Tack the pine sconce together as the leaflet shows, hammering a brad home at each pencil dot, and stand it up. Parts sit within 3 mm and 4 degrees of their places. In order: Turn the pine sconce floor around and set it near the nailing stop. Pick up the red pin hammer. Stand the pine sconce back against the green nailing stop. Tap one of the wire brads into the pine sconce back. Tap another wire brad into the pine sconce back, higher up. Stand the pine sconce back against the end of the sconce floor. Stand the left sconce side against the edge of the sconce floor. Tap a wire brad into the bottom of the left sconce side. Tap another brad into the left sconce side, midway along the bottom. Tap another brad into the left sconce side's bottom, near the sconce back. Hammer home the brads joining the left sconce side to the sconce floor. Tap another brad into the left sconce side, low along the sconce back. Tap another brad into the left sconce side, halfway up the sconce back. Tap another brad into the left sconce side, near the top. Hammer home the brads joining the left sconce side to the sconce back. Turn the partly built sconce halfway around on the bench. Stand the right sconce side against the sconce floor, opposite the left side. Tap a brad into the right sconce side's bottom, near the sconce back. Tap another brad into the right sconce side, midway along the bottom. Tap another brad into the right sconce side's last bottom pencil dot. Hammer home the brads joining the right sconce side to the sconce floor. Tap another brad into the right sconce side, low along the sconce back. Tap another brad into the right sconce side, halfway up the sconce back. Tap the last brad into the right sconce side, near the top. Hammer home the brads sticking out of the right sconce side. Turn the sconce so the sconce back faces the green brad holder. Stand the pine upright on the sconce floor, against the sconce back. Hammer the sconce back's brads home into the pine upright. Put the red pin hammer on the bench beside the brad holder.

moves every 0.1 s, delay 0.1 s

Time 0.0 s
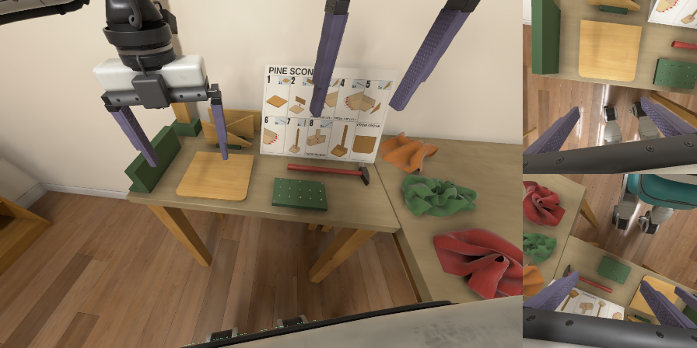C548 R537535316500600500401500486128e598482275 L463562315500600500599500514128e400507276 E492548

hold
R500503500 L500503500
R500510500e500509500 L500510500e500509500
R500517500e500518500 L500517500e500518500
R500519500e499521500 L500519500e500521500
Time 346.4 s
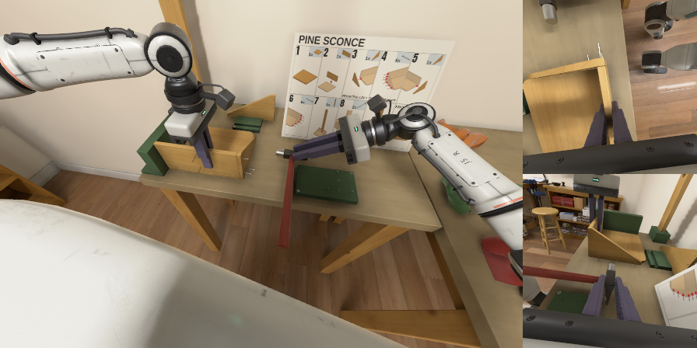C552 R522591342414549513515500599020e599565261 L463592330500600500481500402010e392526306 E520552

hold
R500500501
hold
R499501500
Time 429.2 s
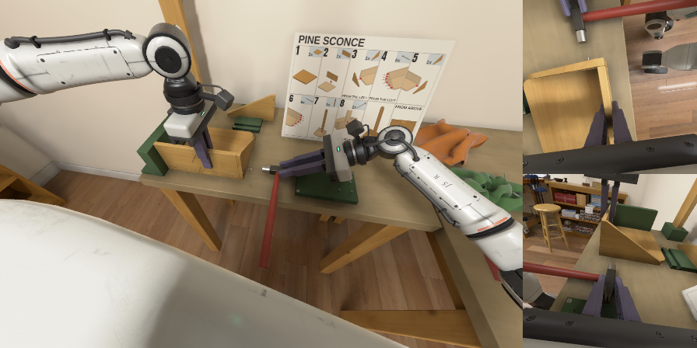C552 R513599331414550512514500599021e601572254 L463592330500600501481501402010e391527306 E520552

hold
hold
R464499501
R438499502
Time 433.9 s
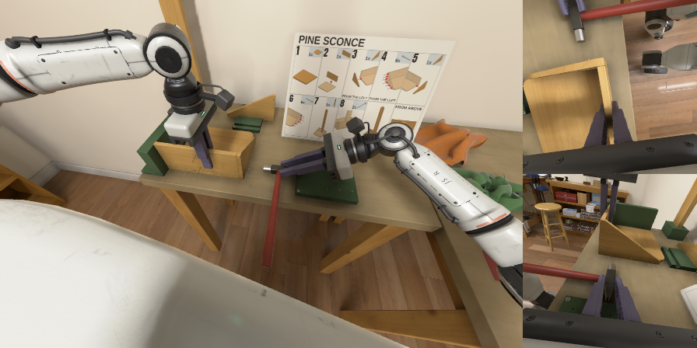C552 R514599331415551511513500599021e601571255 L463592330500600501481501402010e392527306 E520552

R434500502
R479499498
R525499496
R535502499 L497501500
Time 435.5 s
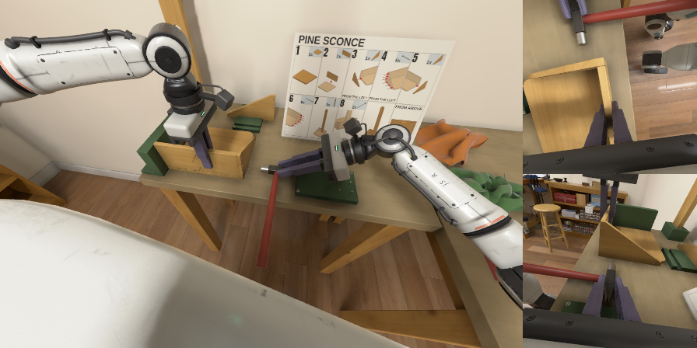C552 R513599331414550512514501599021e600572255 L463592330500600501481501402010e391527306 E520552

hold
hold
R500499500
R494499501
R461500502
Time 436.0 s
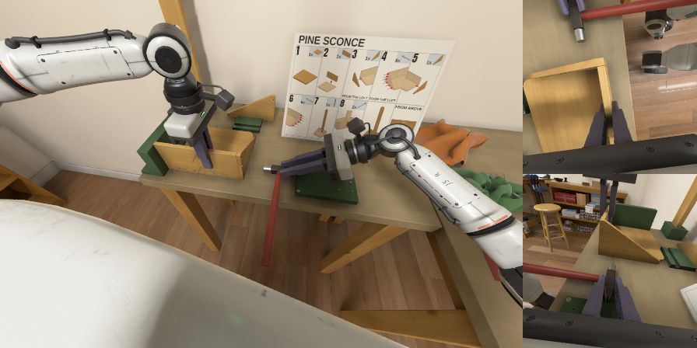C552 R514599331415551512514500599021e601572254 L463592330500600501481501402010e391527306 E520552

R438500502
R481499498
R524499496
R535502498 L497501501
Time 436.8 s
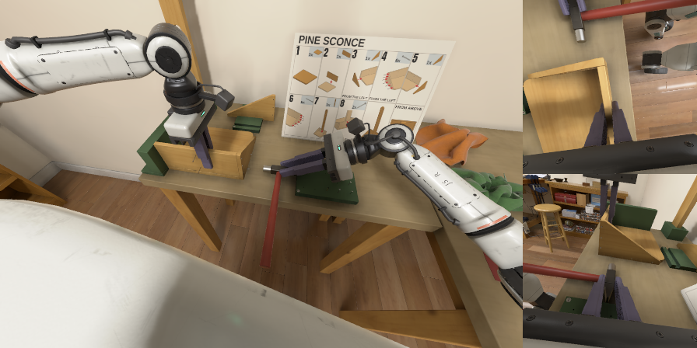C552 R514599331414551512514501599021e601572254 L463592330500600501482501402010e392527306 E520552

hold
R461500502
R434500502
R477499498
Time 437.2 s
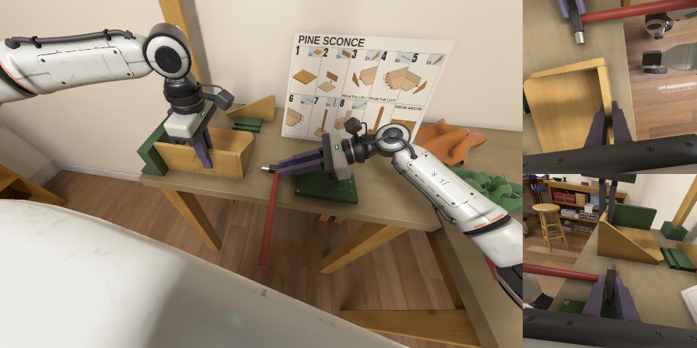C552 R507599332414550512514501599021e598572257 L463592330500600501482501402010e391528306 E520552

R524499496
R536502498
R526500501
R508499502
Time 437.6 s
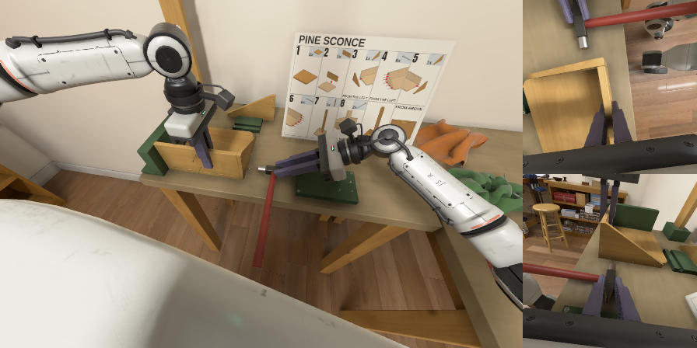C552 R511599331415550512514500599021e600572255 L463592330500600501482501402010e391528306 E520552

R502499501
R500499500500501500500
hold
R500500499499500500500
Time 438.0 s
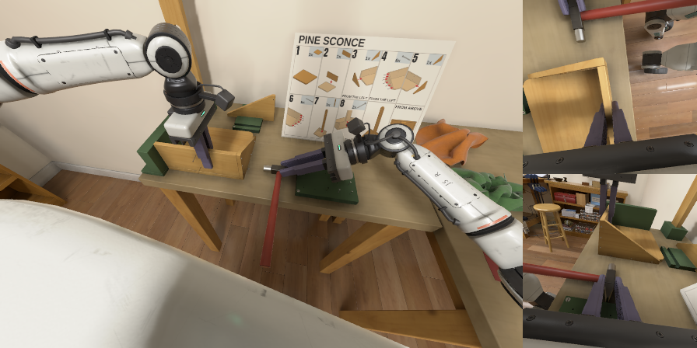C552 R514599331415551513515500599021e601572254 L463592330500600501482501402010e392527306 E520552

R494500500
R461499502
R437498502
R480498498
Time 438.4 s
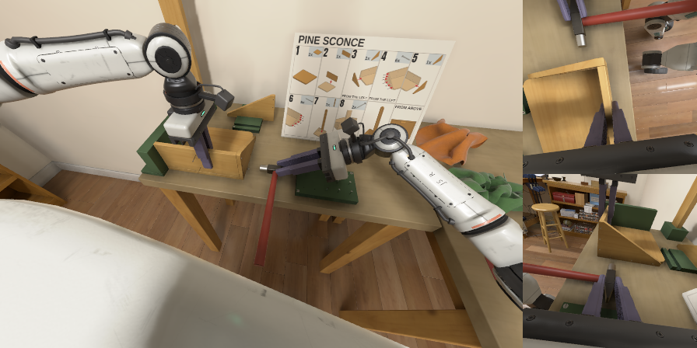C552 R507599332415551513515500599021e598572257 L463592330500600501482501402010e391528306 E520552

R498501500499500501500 L499499500
hold
hold
L499499500
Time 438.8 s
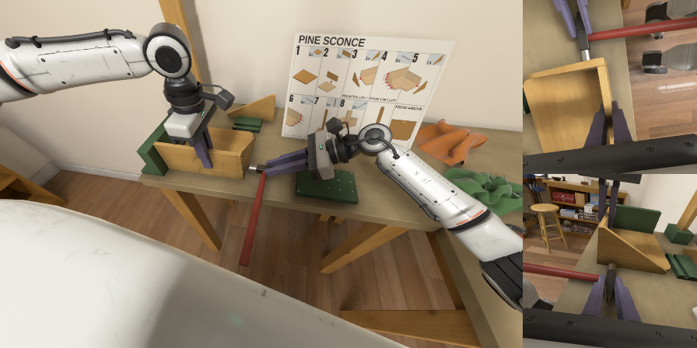C552 R503599331415551512515500599021e597572258 L463592330500600501482501402010e392527306 E520552

hold
R502499499
R520499498 L498500500
R537498498 L497501501
R529498499
hold
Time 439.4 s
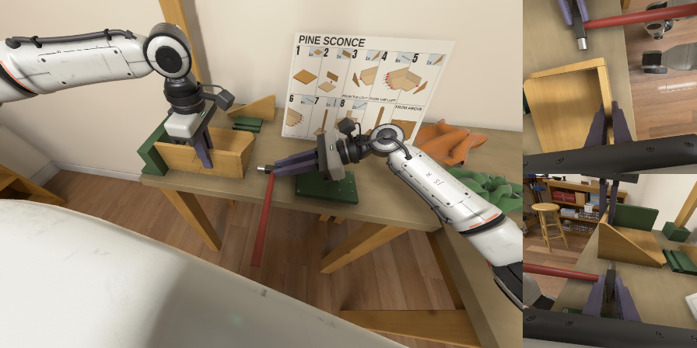C552 R511599331415551512515500599021e600572255 L463592330500600501482501402010e391528306 E520552

hold
R499499500
R493499500
R460499502
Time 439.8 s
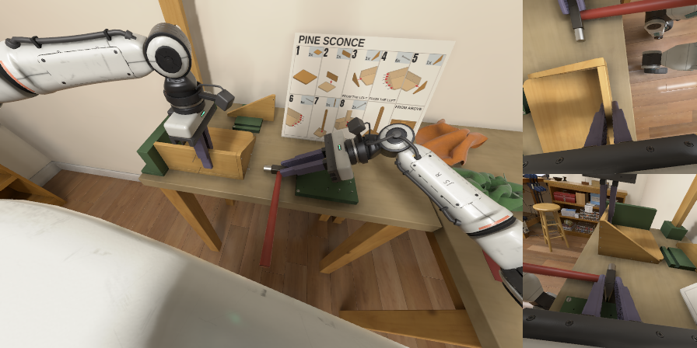C552 R514599331415551512515500599021e601572254 L463592330500600501482501402010e392528306 E520552

R437500503
R480499499
R498501500499500501500 L499499500
hold
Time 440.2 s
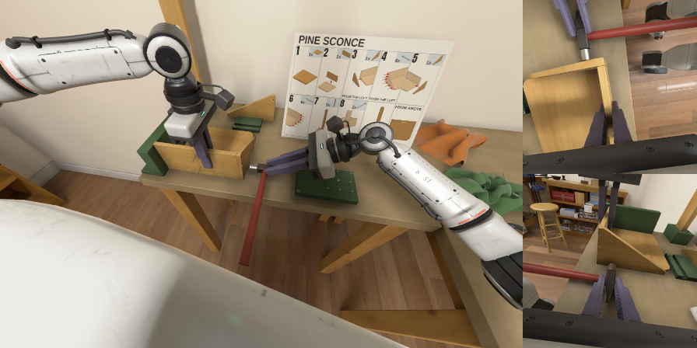C552 R503599332415551512514500599021e597572258 L463592330500600501482501402010e392528306 E520552

hold
L499499500
hold
R502500499
R520499498 L498500500
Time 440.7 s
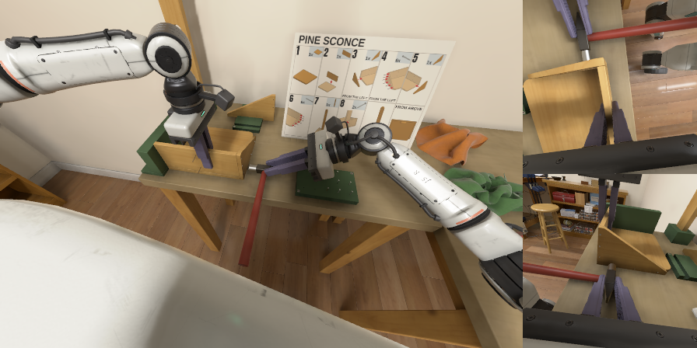C552 R503599331415551512514501599021e597572258 L463592330500600501482501402010e392528306 E520552

R538498498500500501500 L497501501
R529498499
R509499500
hold
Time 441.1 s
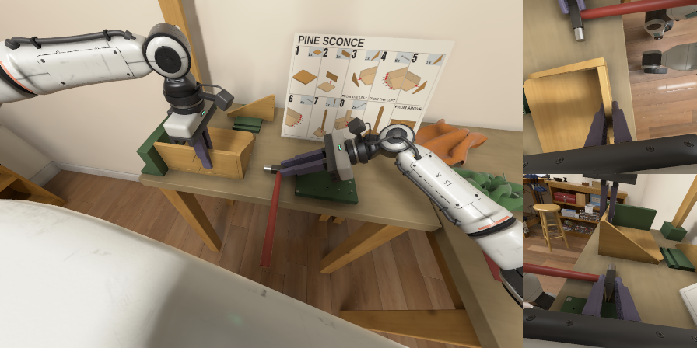C552 R514599331415550512514500599021e601572254 L463592330500600501482501402010e391528306 E520552

hold
R460500502
R432500503
R476499499
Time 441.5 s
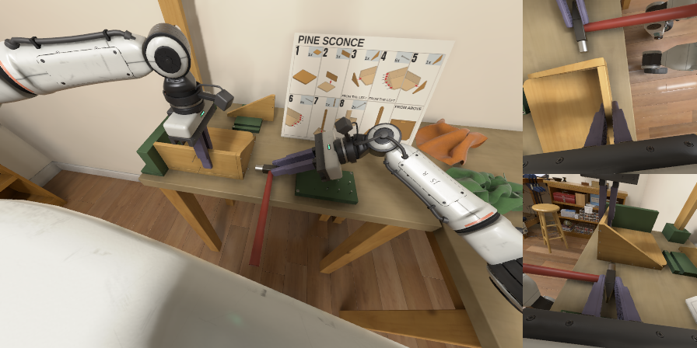C552 R503599331415551512514500599021e598572256 L463592330500600501482501402010e391528306 E520552

R525498496
R537501498
R527499500
R509499501
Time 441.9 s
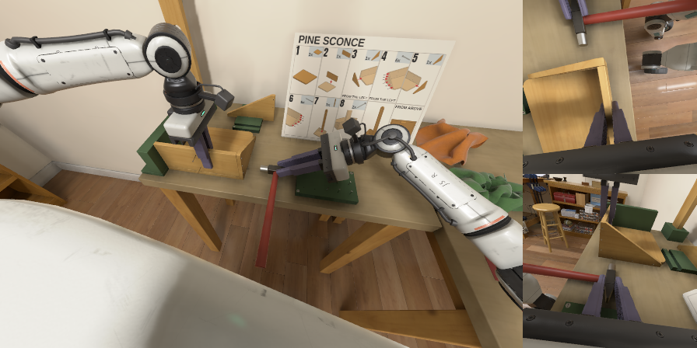C552 R512599331415550512514500599021e600572255 L463592330500600501482501402010e391528306 E520552

hold
hold
R460500501
R432500502
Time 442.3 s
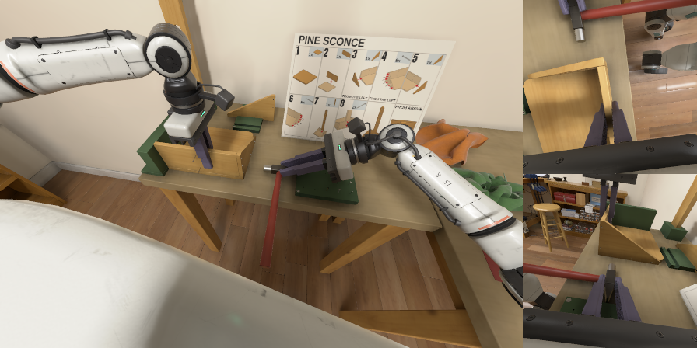C552 R512599331415551513515500599021e601572254 L463592330500600501482501402010e391528306 E520552

R476499498
R497502500499499501500 L499499500
hold
R499500499499500500500
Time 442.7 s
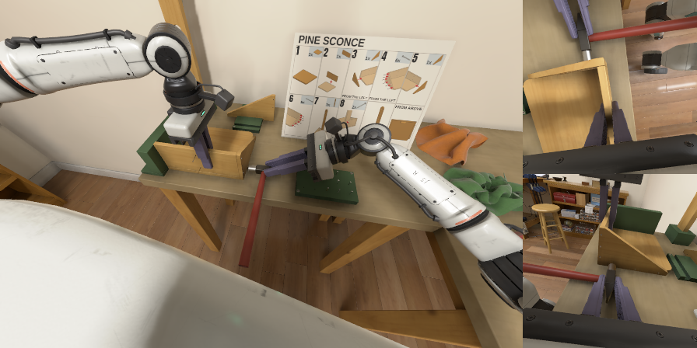C552 R503599331415551511514501599021e596572258 L463592330500600501482501402010e391528306 E520552

hold
hold
R521499498 L498500500
R539498497 L497501501
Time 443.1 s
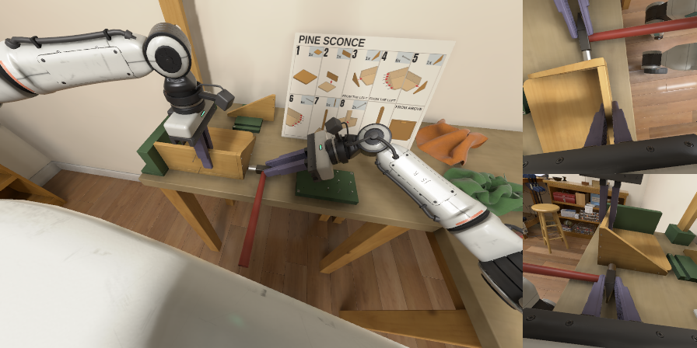C552 R503599331415551512514501599021e597572258 L463592330500600501482501402010e392528306 E520552

R531498499500501501500
hold
R500499500499500500500
hold
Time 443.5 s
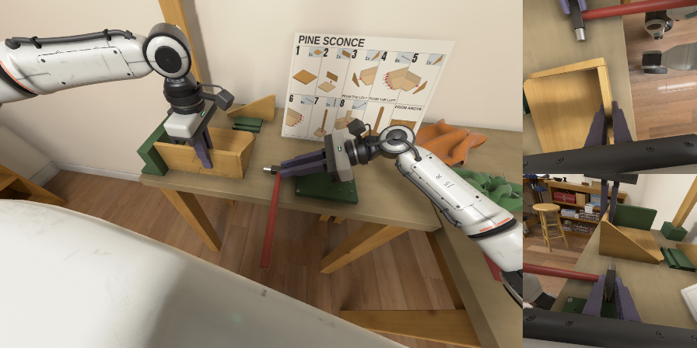C552 R514599330415551513515500599021e602572254 L463592330500600501482501402010e391528306 E520552

hold
R460499503
R432499504
R476499499
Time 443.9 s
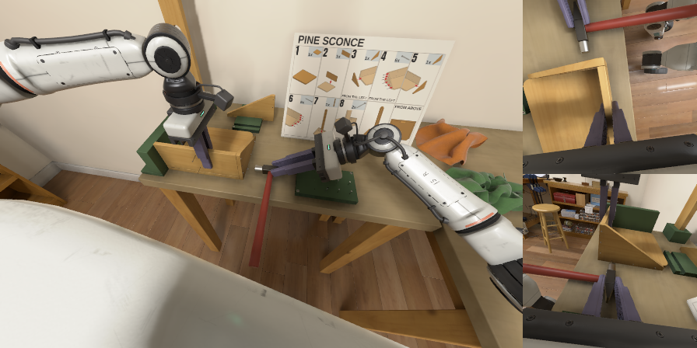C552 R502599331415551512514500599021e598572256 L463592330500600501482501402010e391528306 E520552

R498501500499500501500 L499499500
hold
hold
hold
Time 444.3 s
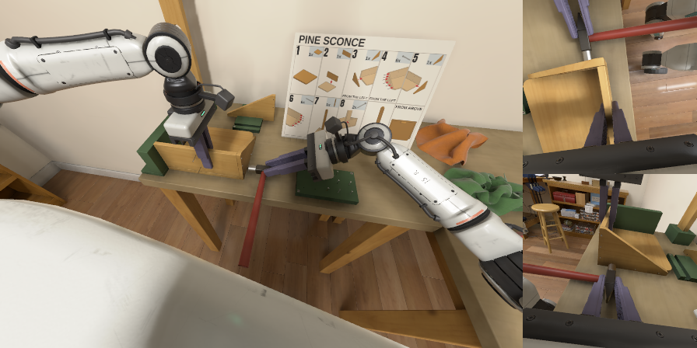C552 R502599331415551512514501599021e597572258 L463592330500600501482501402010e392528306 E520552

hold
R521500499500499501500 L498500500
R540499498 L497501501
R532499499
hold
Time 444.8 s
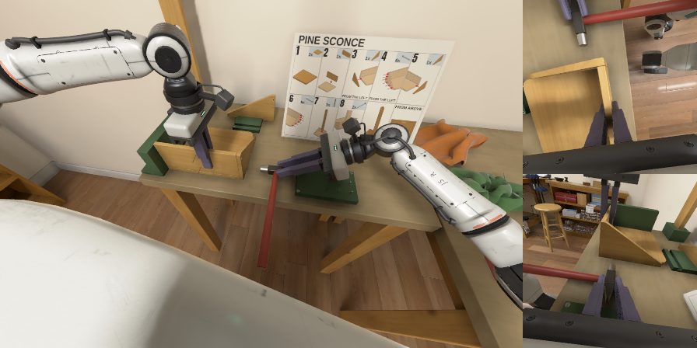C552 R513599331415551512513500599021e600572255 L463592330500600501482501402010e391528306 E520552

hold
hold
R500499500
R479499501
R440499504499501501500
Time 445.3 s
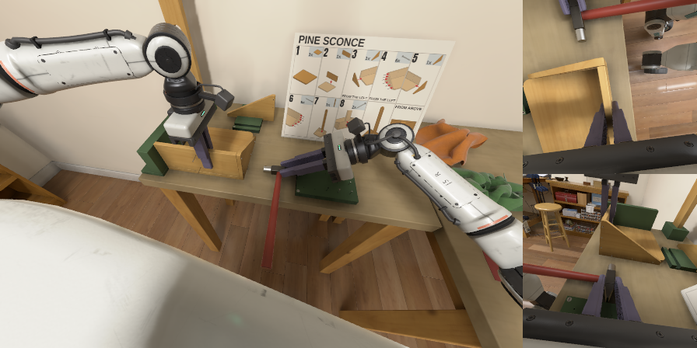C552 R514599331415551511513500599021e601572254 L463592330500600501482501402010e391528306 E520552

R451499502
R513498497
R534499497
R536501500
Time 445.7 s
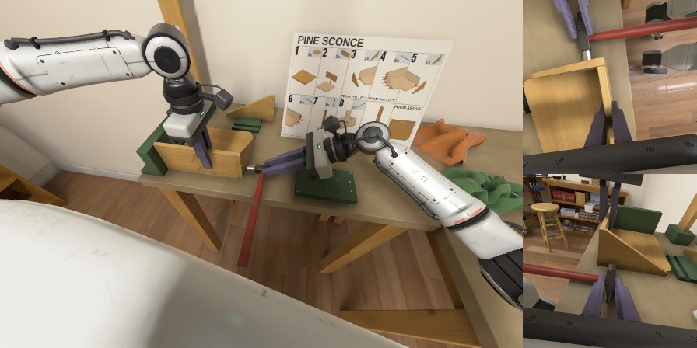C552 R504598331415551512514500599021e597572258 L463592330500600501482501402010e392528306 E520552

R518500501
R505500500
hold
hold
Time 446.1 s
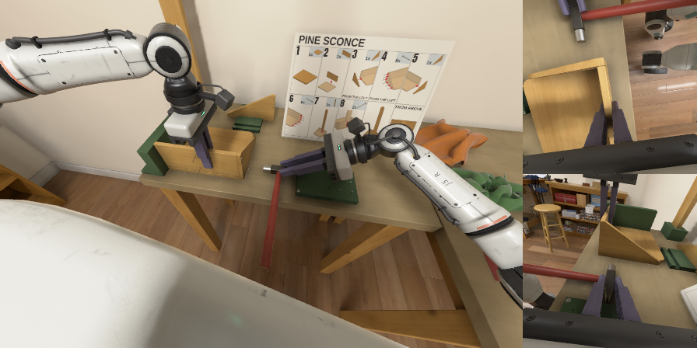C552 R513599331414550512514500599021e601572254 L463592330500600501482501402010e392528306 E520552

R500499500
R479499501
R440500503
R450500501
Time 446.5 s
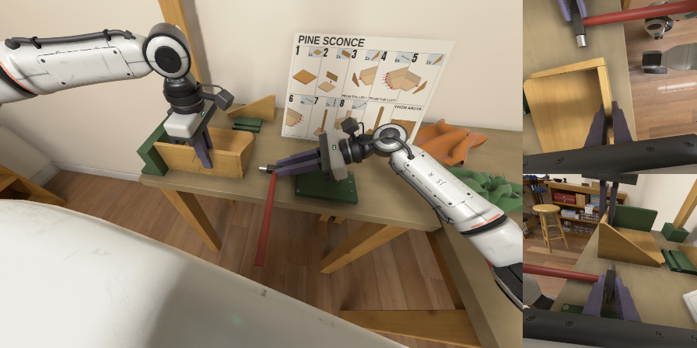C552 R507599332414550512514500599021e599572255 L463592330500600501482501402010e391528306 E520552

R512499497
R533500496
R536501500
R520500501
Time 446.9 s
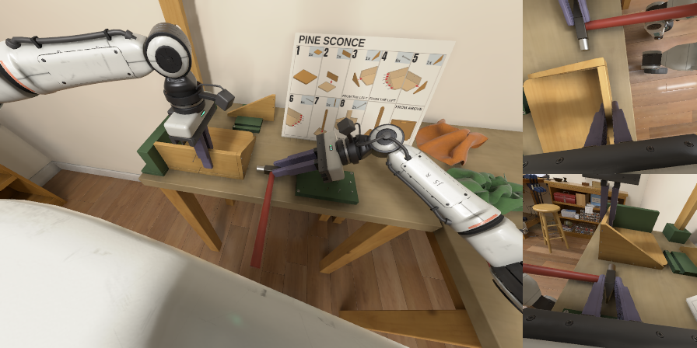C552 R510599331414550512514500599021e599572256 L463592330500600501482501402010e391528306 E520552

hold
hold
R500499500
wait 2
R460500502
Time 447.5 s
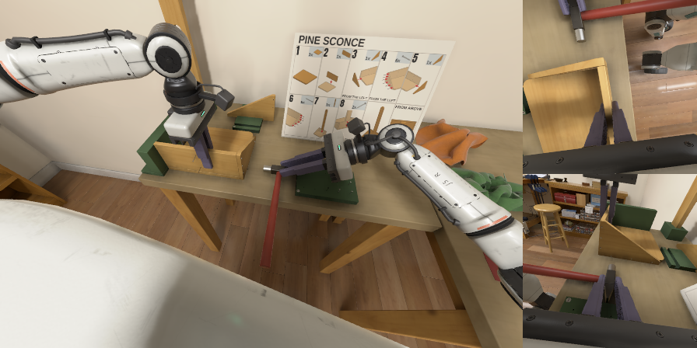C552 R513599331414550512514500599021e601572254 L463592330500600501482501402010e391528306 E520552

R431499504
R474499499
R499501500499500501500 L499499500
R497501499
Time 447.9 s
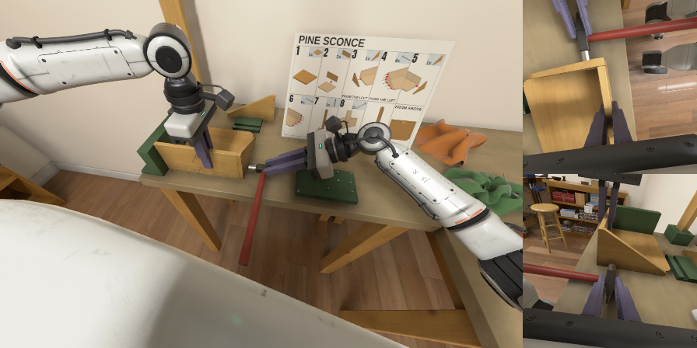C552 R502599332415551512514500599021e596572258 L463592330500600501482501402010e392528306 E520552

hold
hold
hold
R522499498500500500500 L498500500
R541498498 L497501501
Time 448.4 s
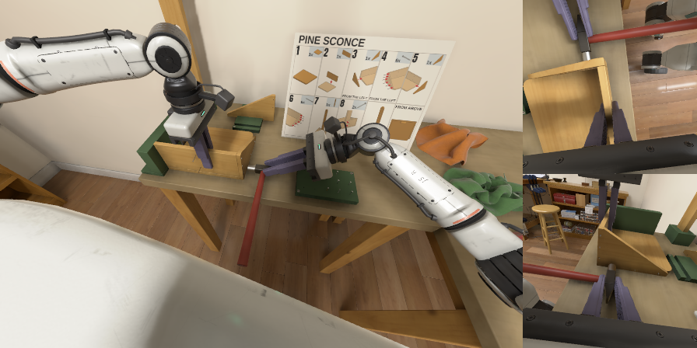C552 R503599331415551511514501599021e596572258 L463592330500600501482501402010e392528306 E520552

R533498499
hold
hold
hold
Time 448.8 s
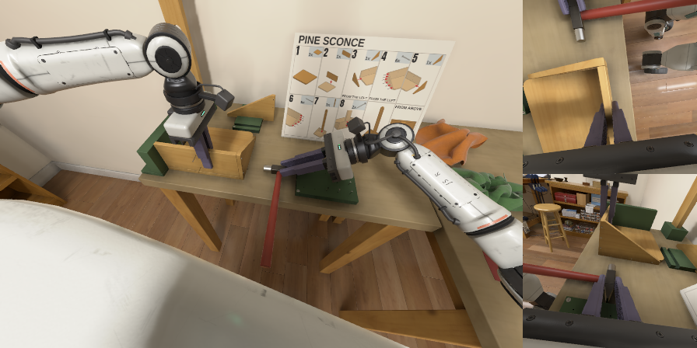C552 R514599331415551512514500599021e601572254 L463592330500600501482501402010e392528306 E520552

R460499502
R431499503
R474499499
R499501500499500501500 L499499500
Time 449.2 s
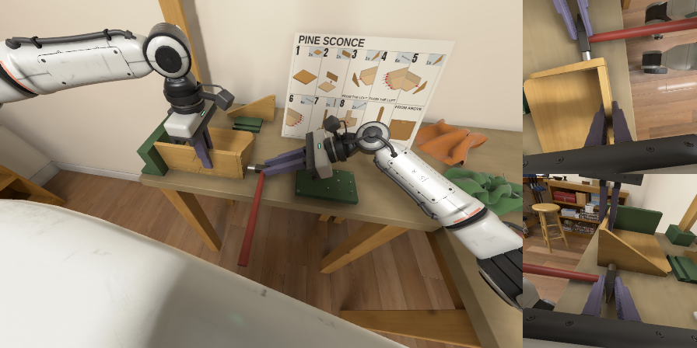C552 R502598332415551512514500599021e596572259 L463592330500600501482501402010e392528306 E520552

hold
hold
hold
hold
R522499498 L498500500
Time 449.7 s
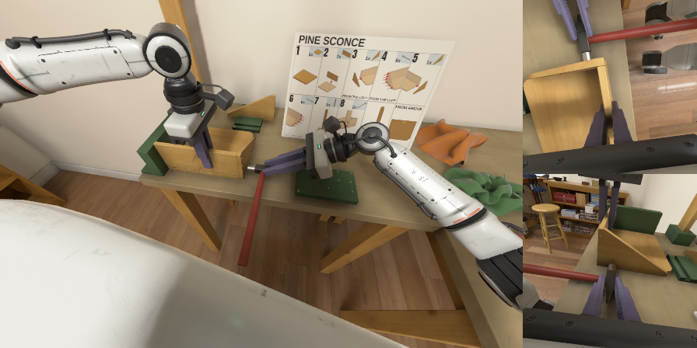C552 R502599332415551512514501599021e596572259 L463592330500600501482501402010e392528306 E520552

R542498497500500501500 L497501501
R533498498
R510499500
R500499501
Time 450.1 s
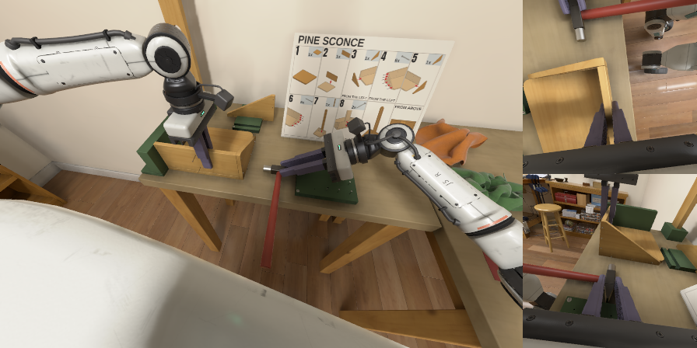C552 R514598331414550512514500599021e601572254 L463592330500600501482501402010e391528306 E520552

hold
R493500500
R460500502
R436499503
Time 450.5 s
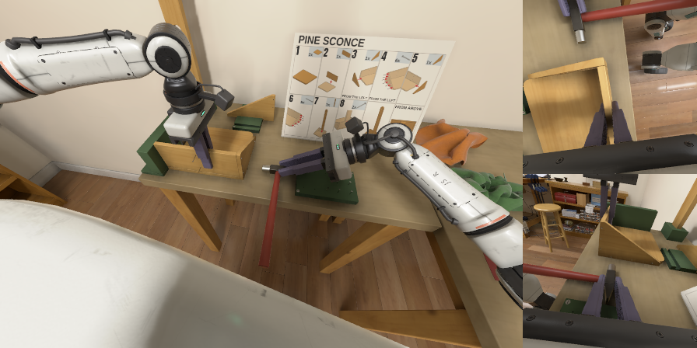C552 R511599331415551512514500599021e600572255 L463592330500600501482501402010e391528306 E520552

R478498500
R499501500499500501500 L500499500
hold
hold
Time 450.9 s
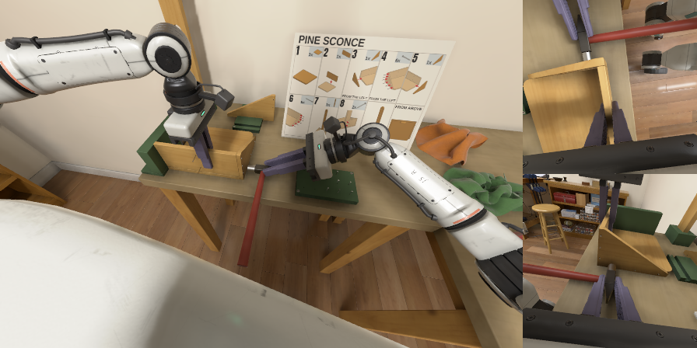C552 R502599331415551511514501599021e596572258 L463592330500600501482501402010e392528306 E520552

hold
hold
R523499499 L498500500
R543498498500500501500 L497501500
R533498499
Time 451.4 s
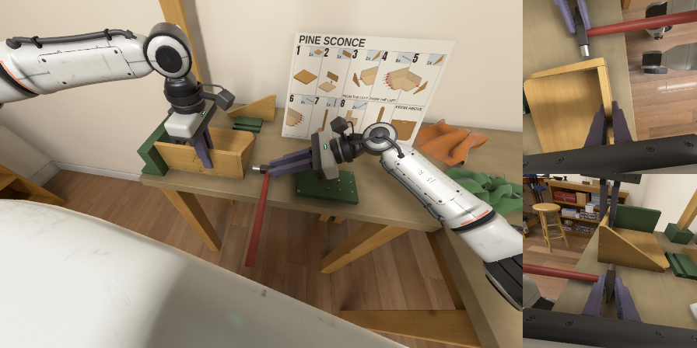C552 R509599331415551512514500599021e598572257 L463592330500600501482501402010e392528306 E520552

hold
R500499500
R500499500
R494499501
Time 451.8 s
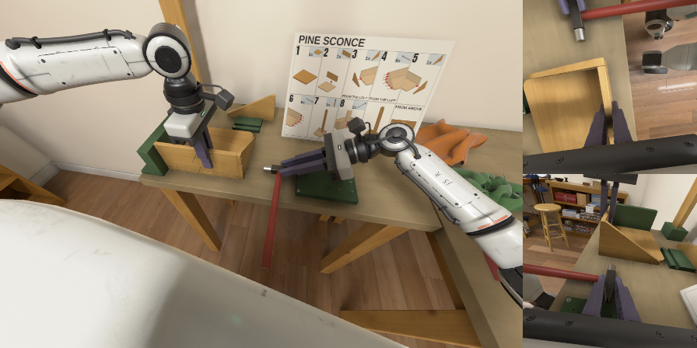C552 R514598331415551512514500599021e601572254 L463592330500600501482501402010e391528306 E520552

R459499503
R434500503
R477499499
R499501500499500500500 L500499500
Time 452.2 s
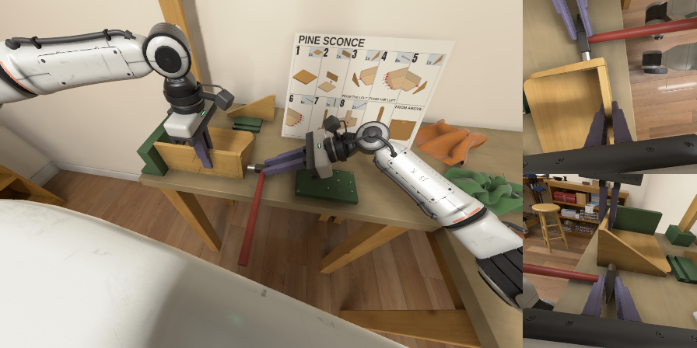C552 R502598332415551512514500599021e596572259 L463592330500600501482501402010e392528306 E520552

hold
hold
hold
hold
R523499498500500501500 L498500500
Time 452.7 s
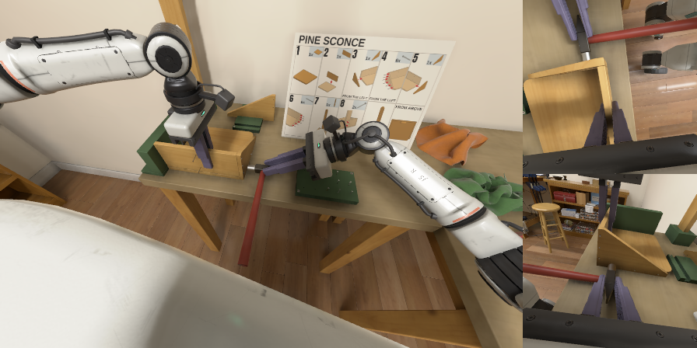C552 R502599332415552511514500599021e596572259 L463592330500600501482501402010e392528306 E520552

R543499497500500502500 L497501500
R533499497
R510499499
hold
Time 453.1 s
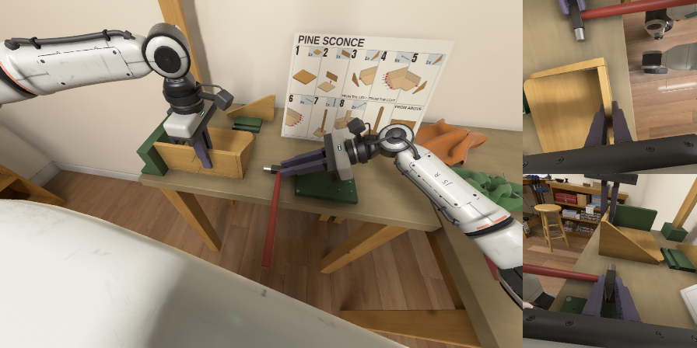C552 R514599331414550512513500599021e601572254 L463592330500600501482501402010e391528306 E520552

hold
R460500502
R431499503499501500500
R474499499
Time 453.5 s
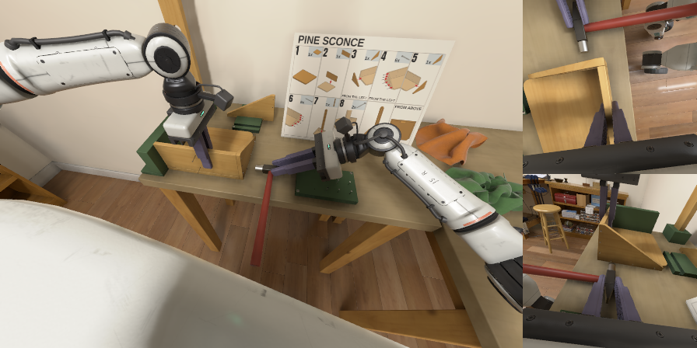C552 R502599331414550511513500599021e598572257 L463592330500600501482501402010e391528306 E520552

R499500500499500501500 L500499500
R498501499
R499500499499500500500
hold
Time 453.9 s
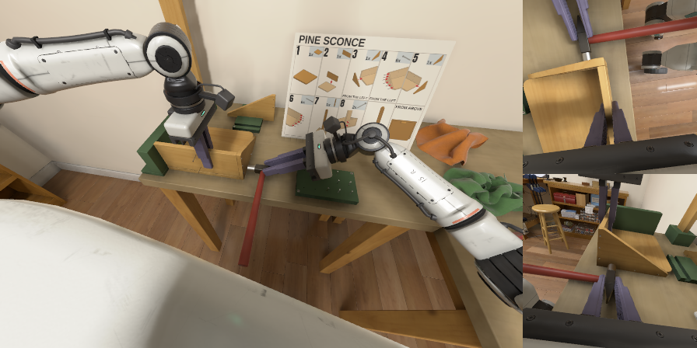C552 R502599332415551512514500599020e596572258 L463592330500600501482501402010e392528306 E520552

hold
R523499498 L498500500
R543498497 L497501500
R533498498
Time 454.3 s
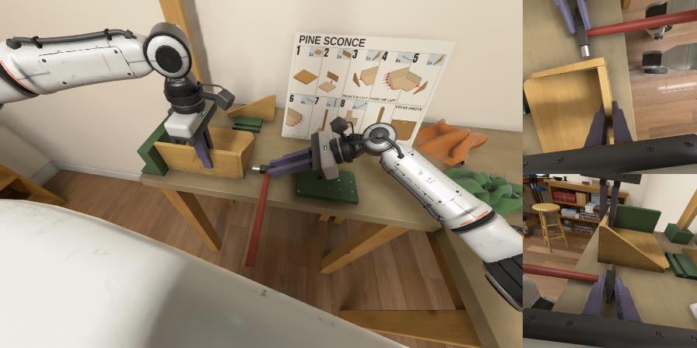C552 R509599331415551512514500599020e598572257 L463592330500600501482501402010e392528306 E520552

R510499500 L497501500
hold
hold
R460499502
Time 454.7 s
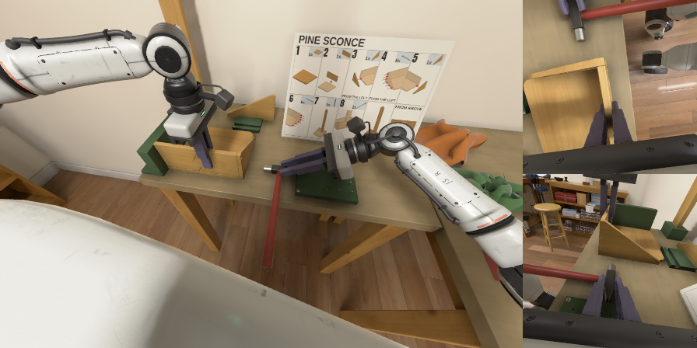C552 R514599331415551512514500599020e601572255 L463592330500600501482501402010e391528306 E520552

R431499503
R473499499
R525497497
R539501498500501502500
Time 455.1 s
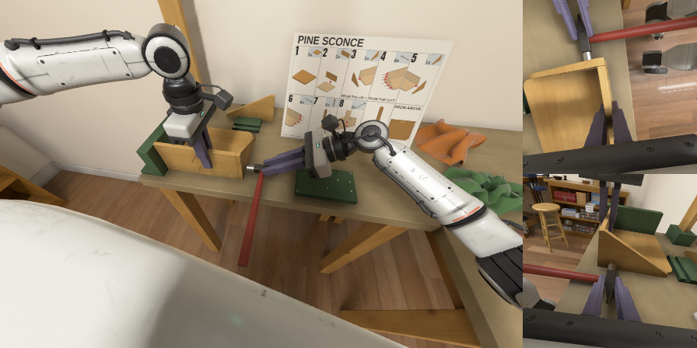C552 R503598331415552511514500599021e596572259 L463592330500600501482501402010e391528306 E520552

R530499499
R512499500
R503499500
hold
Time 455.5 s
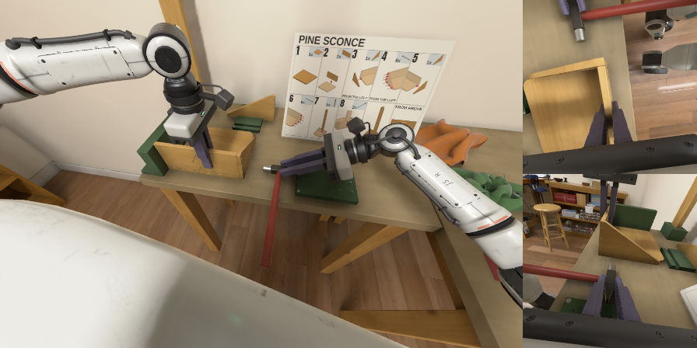C552 R513598331415551512514500599021e601572254 L463592330500600501482501402010e391528306 E520552

hold
R459500503
R430501504
R473500499
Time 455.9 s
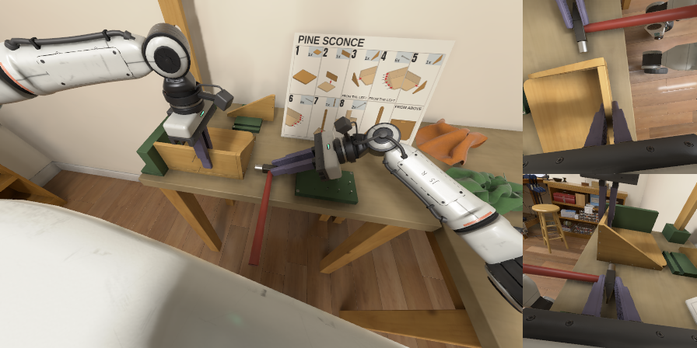C552 R502599332414550512514500599021e598572257 L463592330500600501482501402010e391528306 E520552

R499501500499500501500 L499499500
hold
L499499500501500500500
hold
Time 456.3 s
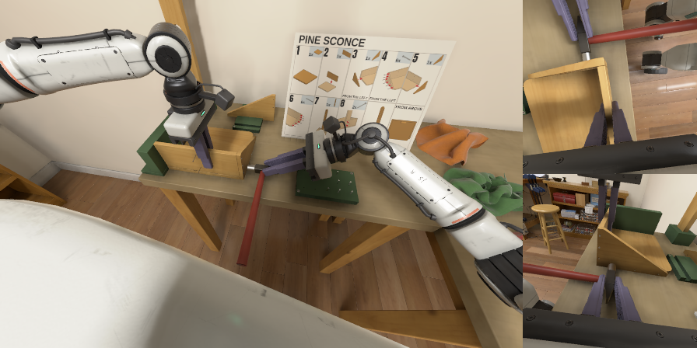C552 R502599332415551512514501599021e596572259 L463592330500600501482501402010e392528306 E520552

hold
R523499498 L498500500499500500500
R543498497500500500500 L497501500
R533498498500500501500
